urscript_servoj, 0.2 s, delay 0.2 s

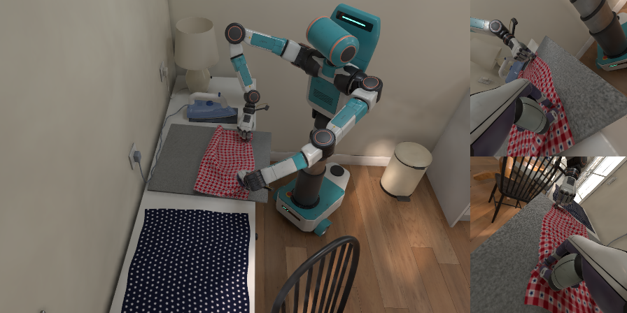R joints -57 132 6 134 -15 -33 118, 361 -218 27, 0 0 -100, 85 52 0, 0, tips 22 46 119, 21 61 122, 7 36 87, -9 31 82, -19 33 74. L joints 76 9 -90 31 126 -79 -127, 610 18 28, 19 -22 -96, 69 72 -3, 0, tips 24 -47 118, 23 -61 123, 7 -36 87, -9 -31 79, -19 -32 72. Torso joints 405. Camera 1373 751 1309, -48 -51 -71, -74 67 2
servoj([-0.9936, 2.3006, 0.1050, 2.3377, -0.2671, -0.5803, 2.0549]) # right
rq_move(255) # right
set_thumb([0.022, 0.046, 0.119]) # right
set_index([0.021, 0.061, 0.122]) # right
set_middle([0.007, 0.036, 0.087]) # right
set_ring([-0.009, 0.031, 0.082]) # right
set_little([-0.019, 0.033, 0.074]) # right
servoj([1.3318, 0.1562, -1.5677, 0.5443, 2.2038, -1.3742, -2.2090]) # left
rq_move(255) # left
set_thumb([0.024, -0.047, 0.118]) # left
set_index([0.023, -0.061, 0.123]) # left
set_middle([0.007, -0.036, 0.087]) # left
set_ring([-0.009, -0.031, 0.079]) # left
set_little([-0.019, -0.032, 0.072]) # left
set_torso([0.405])

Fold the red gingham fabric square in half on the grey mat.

servoj([-0.6838, 2.3347, -0.0400, 2.4298, -0.1800, -0.4581, 2.0517]) # right
set_thumb([0.022, 0.050, 0.117]) # right
set_index([0.021, 0.059, 0.122]) # right
set_ring([-0.009, 0.031, 0.081]) # right
set_little([-0.018, 0.033, 0.075]) # right
servoj([1.4202, 0.2383, -1.5501, 0.7373, 2.1906, -1.3667, -2.0305]) # left
set_thumb([0.023, -0.054, 0.115]) # left
set_index([0.021, -0.058, 0.121]) # left
set_ring([-0.009, -0.031, 0.078]) # left
set_little([-0.018, -0.033, 0.072]) # left
